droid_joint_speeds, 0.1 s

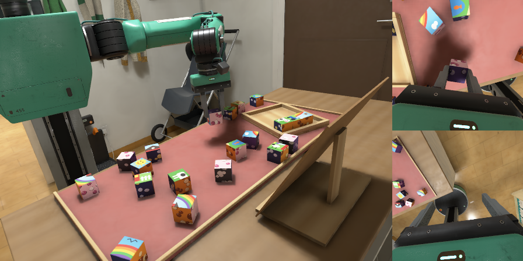R joints 115 45 -90 107 -67 102 -115, 515 -199 330, 0 0 -100, 0 -100 0, 110. L joints 103 92 -106 128 86 -85 21, 405 449 99, 6 0 -100, -26 -97 -1, 39. Torso joints 588. Base. Camera 1077 72 385, -83 38 -41, 46 88 -11

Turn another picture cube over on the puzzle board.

[0.00, 0.00, 0.00, 0.01, 0.00, 0.00, 0.01, 0.00, 0.44, 0.86, -0.53, 0.43, -0.63, 1.25, -0.30, 0.68, 0.001, 0.000, 0.000, 0.00]
